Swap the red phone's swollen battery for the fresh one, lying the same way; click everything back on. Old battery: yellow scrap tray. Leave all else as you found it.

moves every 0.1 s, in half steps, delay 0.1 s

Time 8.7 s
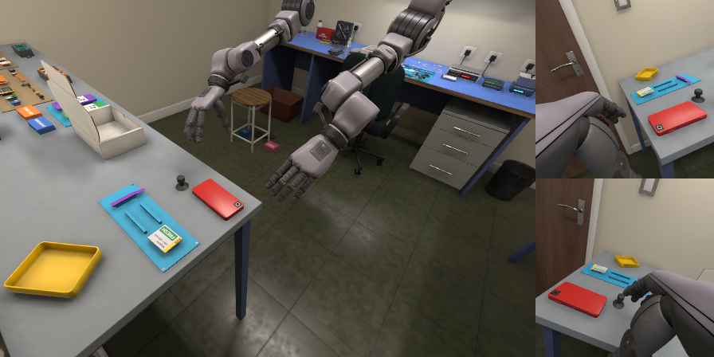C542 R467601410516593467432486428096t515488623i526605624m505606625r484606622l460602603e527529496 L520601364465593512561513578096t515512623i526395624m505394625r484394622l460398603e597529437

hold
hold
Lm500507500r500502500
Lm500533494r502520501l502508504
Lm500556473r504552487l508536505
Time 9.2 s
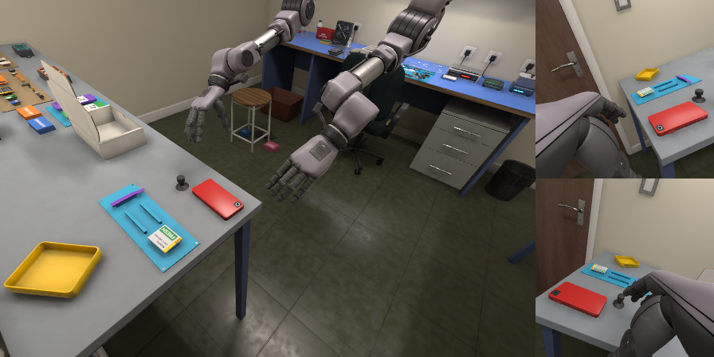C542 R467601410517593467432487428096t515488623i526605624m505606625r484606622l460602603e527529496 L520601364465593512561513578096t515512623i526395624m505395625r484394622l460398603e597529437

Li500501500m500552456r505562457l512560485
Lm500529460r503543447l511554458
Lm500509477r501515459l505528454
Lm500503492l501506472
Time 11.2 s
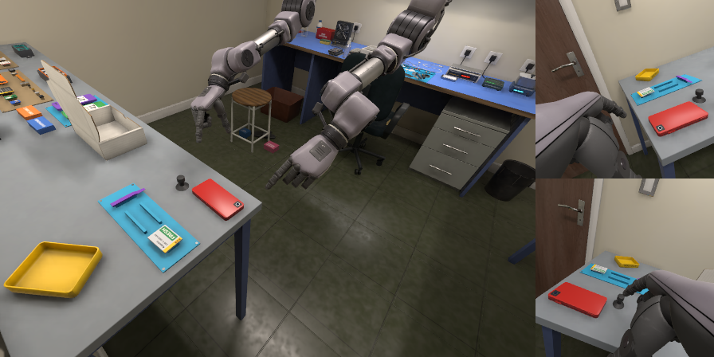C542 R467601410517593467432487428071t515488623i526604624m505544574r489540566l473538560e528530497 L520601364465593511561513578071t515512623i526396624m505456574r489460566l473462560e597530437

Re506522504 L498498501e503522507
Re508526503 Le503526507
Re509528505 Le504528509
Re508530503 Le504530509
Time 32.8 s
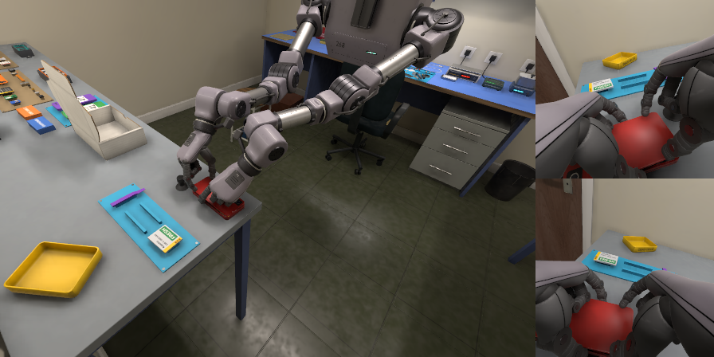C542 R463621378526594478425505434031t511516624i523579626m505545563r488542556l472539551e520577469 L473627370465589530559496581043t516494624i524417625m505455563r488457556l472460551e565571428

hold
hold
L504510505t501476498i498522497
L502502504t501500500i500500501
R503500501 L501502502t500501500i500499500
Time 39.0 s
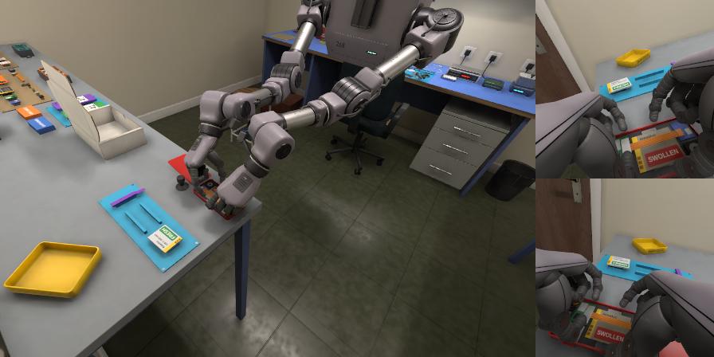C542 R470621374532591473427505431035t515512624i524581626m505543574r489540566l473538560e522577469 L480625362471593522555498583016t515475608i523431609m505456574r489460566l473462560e567572427

R500500500499500498500
hold
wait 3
R497500499
hold
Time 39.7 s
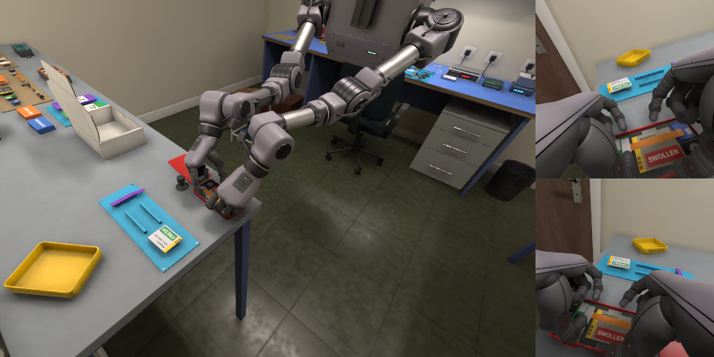C542 R470621374533591473427506431035t515512624i524581626m505543574r489540566l473538560e522577469 L480625362471593522555498583017t516475608i523431609m505456574r489460566l473462560e567572427

R497498499
hold
hold
hold
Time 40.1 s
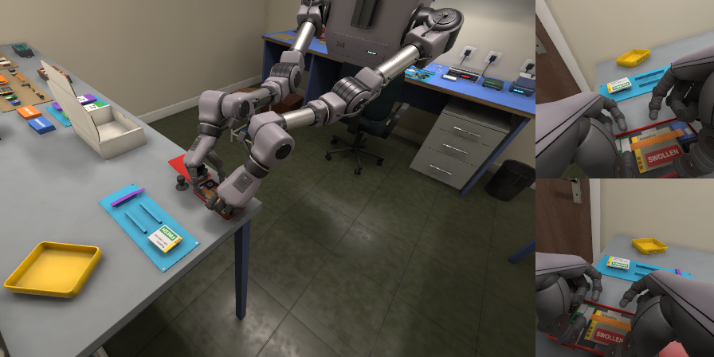C542 R470621374533591473427506431035t515512624i524581626m505543574r489540566l473538560e521576468 L480625362471593522555498583017t516475608i523431609m505456574r489460566l473462560e567572427

L502500499
R501500497 B500501498
R503500497500498500500 L504500498500498500500 B501503496
R507500495500496500500 L506500498 B501506493
R507500495500496500500 L508500494500496500500 B501508492
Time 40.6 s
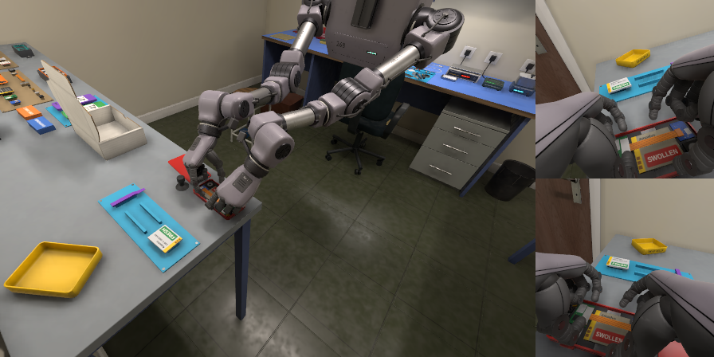C542 R470621374533591473428506431035t515512624i524581626m505543574r489540566l473538560e521576468 L480625362471593522555497583017t516475608i523431609m505456574r489460566l473462560e567572427

R508500494500496500500 L510500494500496500500 B501509490
R510500494500496500500 L511502495500494500500 B501510488
R510500492500494500500 L511500495498494501500 B501511486
R511500491500494500500 L513500495500494500500 B501513485
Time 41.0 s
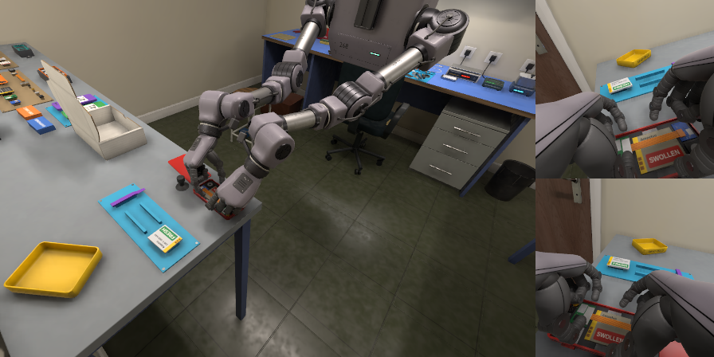C542 R470621374532591473427506431035t515512624i524581626m505543574r489540566l473538560e523575467 L480625362471593522555498583017t516475608i523431609m505456574r489460566l473462560e568575426

R511500491500494500500 L515500494500494500500 B502514483
R513500488500492500500 L516498491500492500500 B502515482
R511500489500492500500 L517500493500492500500 B502516482
R511500491500492500500 L517500493500492500500 B501516481
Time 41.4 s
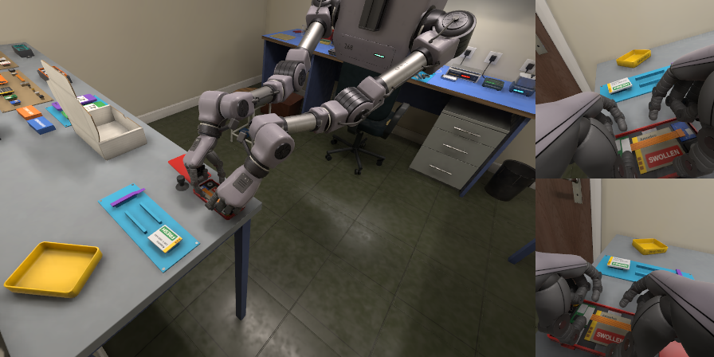C542 R470621374532591473428506431035t515512624i524581626m505543574r489540566l473538560e525573465 L480625362471593521555498584017t516475608i523431609m505456574r489460566l473462560e570578424

R515500489500492500500 L519502492500494500500 B502516481
R513500490500492500500 L517502493500492500500 B502517481
R513498488500492500500 L516498491500492500500 B502516481
R513500488500494500500 L516498491500492500500 B502516481
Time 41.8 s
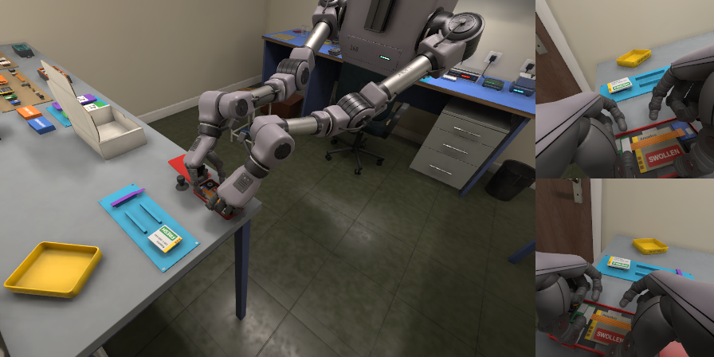C542 R470621374533591473428506431035t515512624i524581626m505543574r489540566l473538560e527571463 L480625362471593521555498584017t516475608i523431609m505456574r489460566l473462560e572581422

R511502491500494500500 L516502496500494500500 B502515482
R511500491500492500500 L515502494500494500500 B501515483
R511498491500494500500 L514500492500494500500 B501513484
R510500494500494500500 L513500495500494500500 B501513485
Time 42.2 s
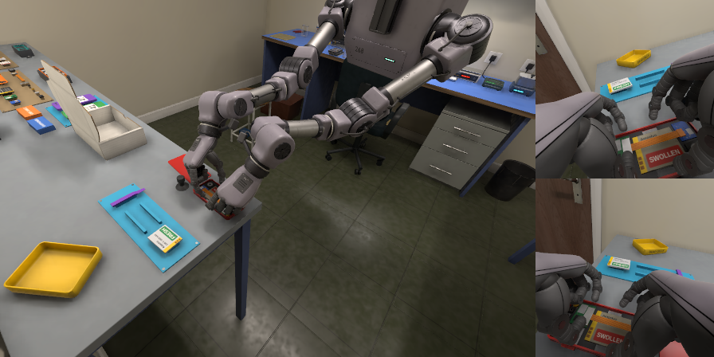C542 R470621374532591473428505431035t515512624i524581626m505543574r489540566l473538560e529569461 L480625362471593522555498583017t516475608i523431609m505456574r489460566l473462560e574584420

R510502494500494500500 L512500497500494500500 B501511487
R508500493500496500500 L509500496 B501510489
R506500493500496500500 L507500497500496500500 B501508490
R503498497 L506500498 B501506492
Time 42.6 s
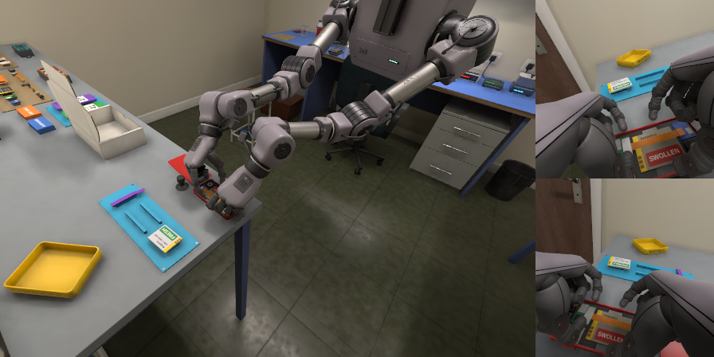C542 R470621374532591473428506431035t515512624i524581626m505543574r489540566l473538560e530567459 L480625362471593522555498583017t516475608i523431609m505456574r489460566l473462560e575586418

R502498499500498500500 L504500498500498500500 B501504495
B500503497
hold
hold
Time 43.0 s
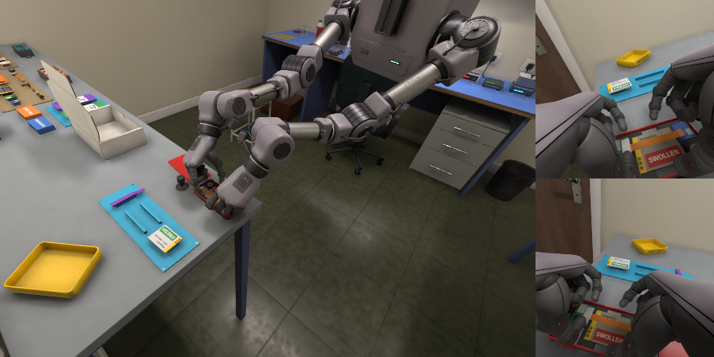C542 R470621374532591473428505431035t515512624i524581626m505543574r489540566l473538560e531567459 L480625362471593522555498583017t516475608i523431609m505456574r489460566l473462560e575587417

R500500500
hold
hold
hold
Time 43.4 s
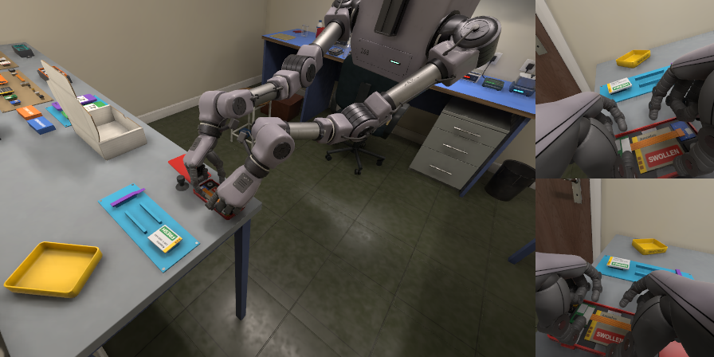C542 R470621374532591473427506431035t515512624i524581626m505543574r489540566l473538560e531566459 L480625362471593522555498583017t516475608i523431609m505456574r489460566l473462560e575587417

R500508500500498500500 L503508501500498500500
R501516502498496501500 L503516503500496500500
R501516502498496501500 L504518505500496500500
R503514501 L503514503500496500500
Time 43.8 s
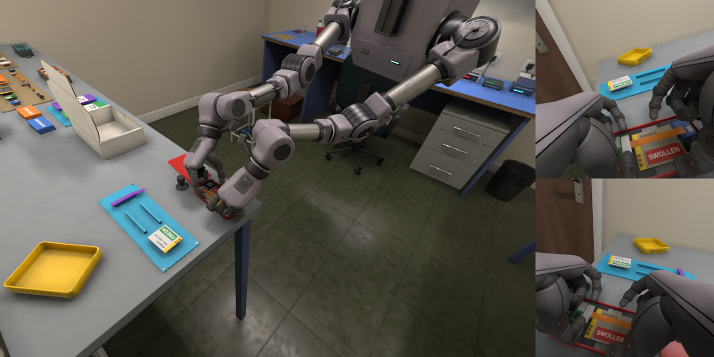C542 R470623374533591473429505430035t515512624i524581626m505543574r489540566l473538560e530566459 L480627362470593521554498584017t516475608i523431609m505456574r489460566l473462560e576587418

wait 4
Li500499501
hold
R502502499
hold
Li500499501
R503500501i500501500 Li500499502
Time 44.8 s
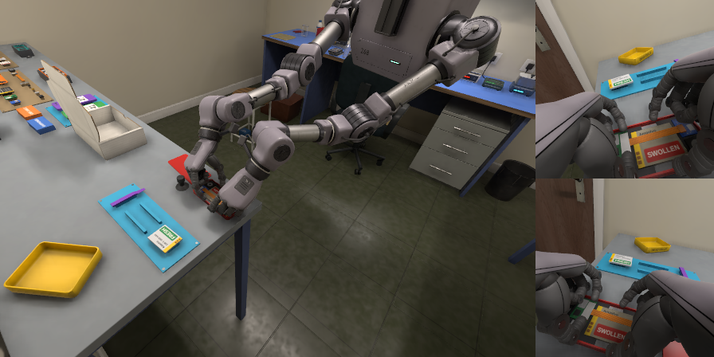C542 R470624374533591473429505430035t515512624i524580626m505543574r489540566l473538560e530565459 L480628362470593520553499585016t516475608i523432609m505456574r489460566l473462560e576588418

hold
Rt500501500i500498500 Lt500498500i500500501
Rt500504500i500495500 Lt500495500i500504500
Li500505500
